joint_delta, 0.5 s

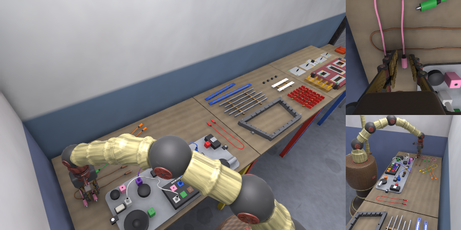R joints -48 44 19 61 3 58 33, 513 552 849, -6 -1 -100, 22 -97 -1, 28. Torso joints 176. Base. Camera 31 411 1755, 64 -31 -70, -38 -92 6

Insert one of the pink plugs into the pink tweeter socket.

R500508503497499494498485 B500500500
